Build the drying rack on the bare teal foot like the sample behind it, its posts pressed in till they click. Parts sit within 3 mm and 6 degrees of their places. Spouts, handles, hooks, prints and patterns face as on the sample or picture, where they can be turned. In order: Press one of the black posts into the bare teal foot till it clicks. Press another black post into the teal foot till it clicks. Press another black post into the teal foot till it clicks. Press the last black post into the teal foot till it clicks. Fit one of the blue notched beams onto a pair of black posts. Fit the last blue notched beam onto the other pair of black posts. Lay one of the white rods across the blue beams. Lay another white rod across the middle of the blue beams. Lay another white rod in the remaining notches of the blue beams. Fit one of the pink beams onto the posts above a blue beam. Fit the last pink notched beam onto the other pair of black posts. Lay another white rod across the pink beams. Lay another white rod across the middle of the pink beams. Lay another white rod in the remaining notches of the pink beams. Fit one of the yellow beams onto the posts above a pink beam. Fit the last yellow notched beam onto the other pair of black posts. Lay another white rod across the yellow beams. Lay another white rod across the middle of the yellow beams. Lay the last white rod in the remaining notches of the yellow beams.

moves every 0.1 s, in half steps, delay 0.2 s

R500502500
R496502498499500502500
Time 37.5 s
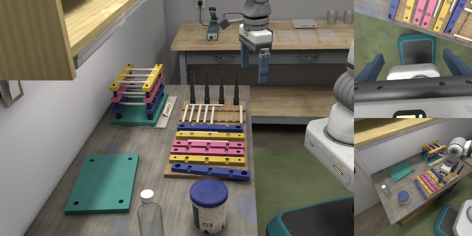C529 R548602492500600500476500597110e637532519

R488502497498502505500
R474502495497502512500
R458500490496504520500
R444496488494504528500
R433490488494506534500
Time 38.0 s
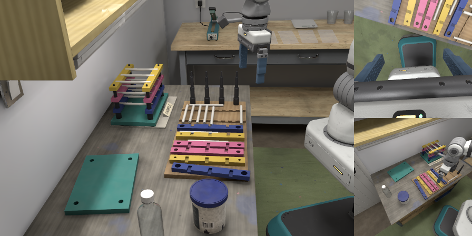C529 R545602491495600499477500597110e637532519

R429484488492506538500
R426480489492506538500
R427474492492506538500
R428470494494508539500
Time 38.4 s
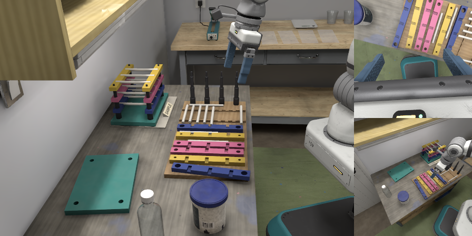C529 R531600489471595494481500598110e637532519

R432464496494508539500
R435460498494506539500
R439456499496506540500
R440452502496506540500
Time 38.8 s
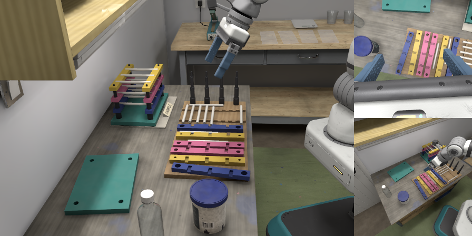C529 R516593488446584493486500599110e637532519

R445448502496506540500
R447446505496508538500
R456446507497508536500
R464450508497506531500
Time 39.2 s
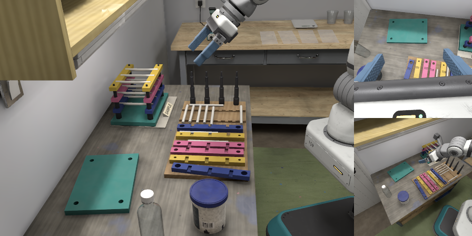C529 R504582488425566493491500600110e637532519

R473462506498504525500
R483474503499502517500
R493488501
hold
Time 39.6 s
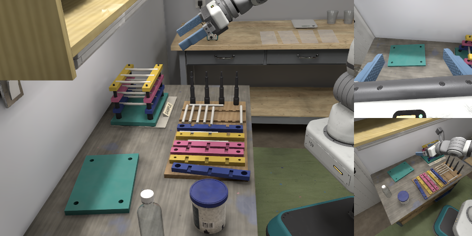C529 R497572489413549495495500600110e637532519

hold
R500502500
hold
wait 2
R499506502
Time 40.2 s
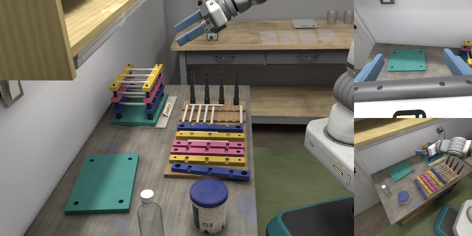C529 R496571489412548495495500600110e637532519

hold
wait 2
R500504500
R500514500e500512500
R500530500e502528501
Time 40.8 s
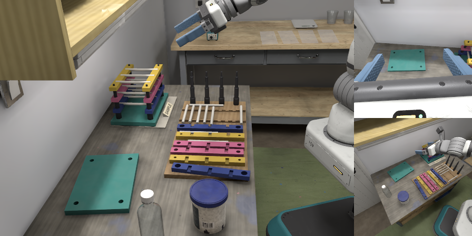C529 R496572490412548495495500600110e637532519

R500546500e500542500
R500554500e500544500
R500554500e500544500
R500550500e500544500
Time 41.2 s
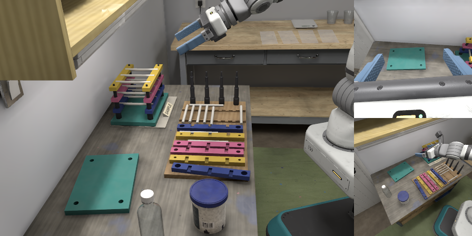C529 R496580490412548495495500600110e637539519

R500544500e502544501
R500534500e502544501
Re502528501
hold
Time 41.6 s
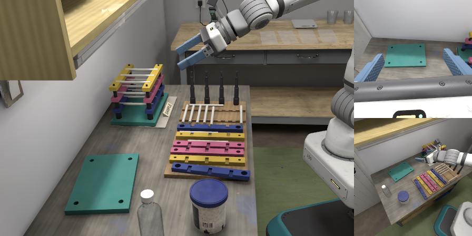C529 R496589490412548495495500600110e637548519

hold
hold
hold
hold
B500500505
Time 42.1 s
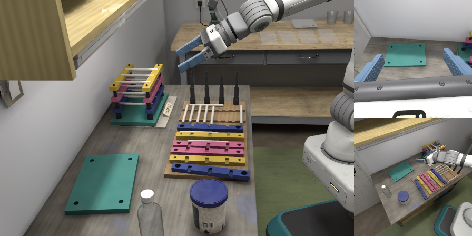C529 R496589489412548495495500600110e637549519

B500500513
B500500524
R501502498 B500500537
B500500550
R501502498 B501500563
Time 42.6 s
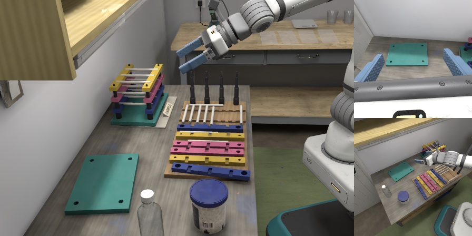C529 R498589484412548492491500600110e637549519

R501502498 B501501573
R502504496 B501501583
B500501593
R501502498 B501502602
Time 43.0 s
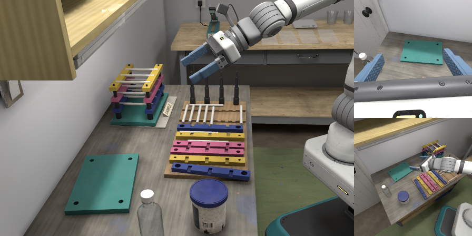C529 R504589464414548481478500598110e638549517

B501502609
R501502498 B501503613
B500503616
R502500501499498502500 B501505619
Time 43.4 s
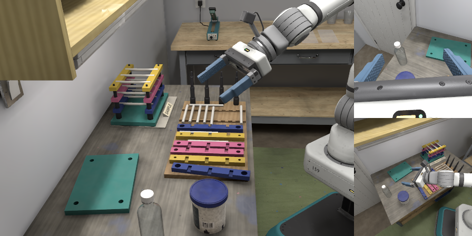C529 R520589434420548463458500591110e639549515

B501505619
B500505618
B501507616
B500506612
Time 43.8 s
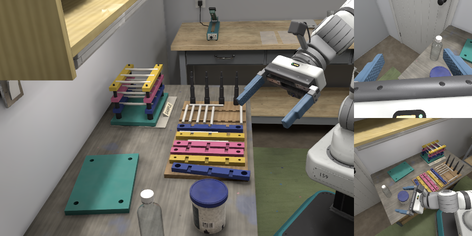C529 R545589405432547444436500577110e641549512

B500507609
B502510600
B499507588
R493498510 B498508578
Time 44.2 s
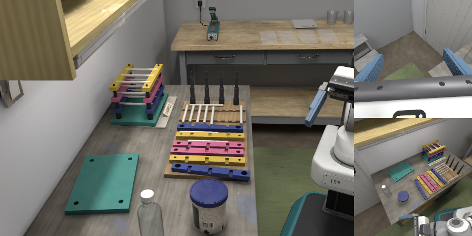C529 R577590381447547429420499559110e643549510

B498510569
B496509561
R497496507 B498511552
B498511541
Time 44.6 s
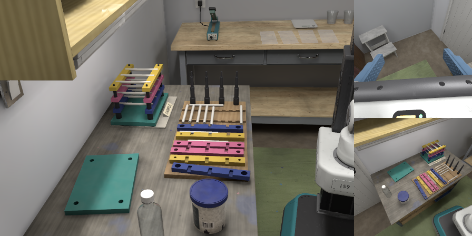C529 R598589373459547422411500546110e645549509

R495502502500502500500 B497511529
B498511518
B503512511
R496502500 B512512507
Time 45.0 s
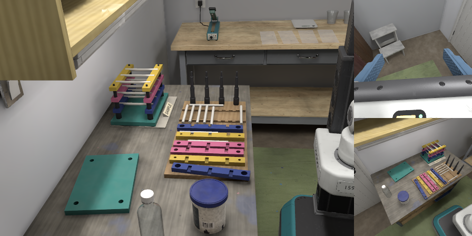C529 R608589369464547419409500541110e645549508

B523511499
R499504497 B532510489
B540509484
B546508483
